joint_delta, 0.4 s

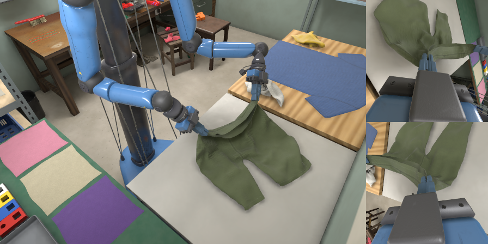R joints -12 -19 116 18 -58 -1, 436 -78 327, 56 39 -73, 25 -92 -30, 3. L joints 25 6 88 49 -91 -49, 513 233 326, 35 -67 -66, -53 -72 45, 3. Torso joints 831. Base. Camera 769 -619 1047, -44 54 -72, 80 60 -3

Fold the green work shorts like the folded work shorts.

R599504551592491389497 L472459613538548549497 B500500500
